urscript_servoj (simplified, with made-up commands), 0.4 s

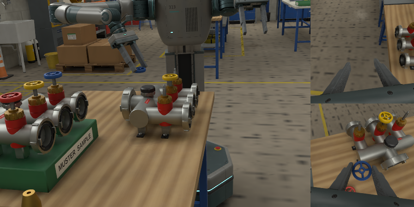R joints 97 64 -97 127 -96 53 13, 561 -206 179, 34 46 -82, 80 -60 -1, 56. L joints 121 58 -104 133 74 -79 -102, 584 277 312, 61 2 -79, 3 -100 0, 70. Torso joints 692. Base. Camera 1989 -26 513, -94 -8 -33, -6 100 -6
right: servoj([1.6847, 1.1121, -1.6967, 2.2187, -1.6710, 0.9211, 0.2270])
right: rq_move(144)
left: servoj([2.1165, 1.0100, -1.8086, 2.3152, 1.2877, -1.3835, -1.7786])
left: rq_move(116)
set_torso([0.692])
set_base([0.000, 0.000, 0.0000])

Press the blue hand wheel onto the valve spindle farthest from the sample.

right: servoj([1.7087, 0.8475, -1.6363, 2.0189, -1.5258, 0.9303, 0.0881])
right: rq_move(163)
left: servoj([2.1170, 1.0115, -1.8082, 2.3163, 1.2885, -1.3828, -1.7792])
set_base([0.000, 0.000, 0.0001])
